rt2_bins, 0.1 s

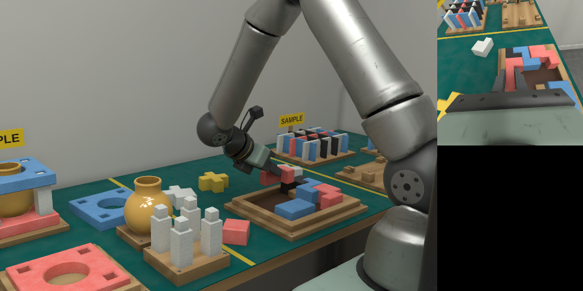R 479 -139 88, 0 -82 -57, -100 0 0, 20. Base. Camera -258 638 440, 75 -61 -27, -63 -78 2

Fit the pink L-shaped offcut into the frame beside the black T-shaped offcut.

0 128 128 126 129 129 128 212 128 128 128
